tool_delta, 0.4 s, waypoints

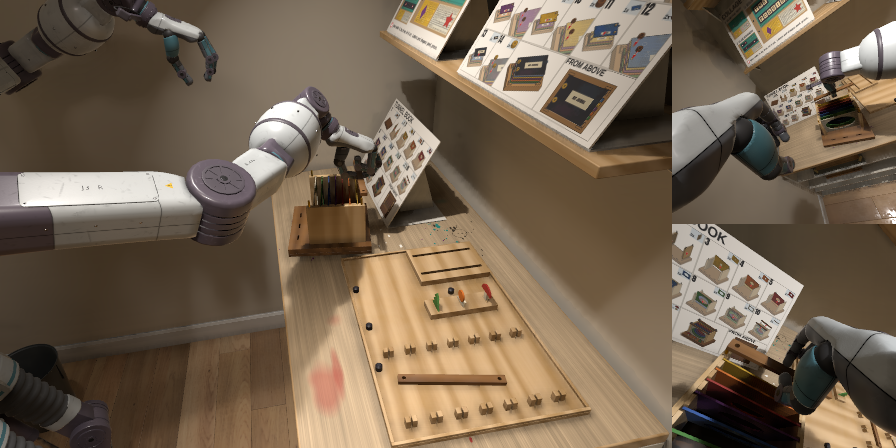R 41 559 1094, 6 100 0, 100 -6 1, 4, tips 24 40 133, 27 73 135, 9 55 78. L -386 283 1201, 10 99 4, -94 11 -33, 30, tips 21 -33 153, 30 -83 155, 6 -83 155. Base. Camera 746, -3 54 84, 100 5 0

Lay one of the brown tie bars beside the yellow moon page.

R511498510499500500496t501510496i501490495m500500500 L501500500500500500501t500500500 B500500500
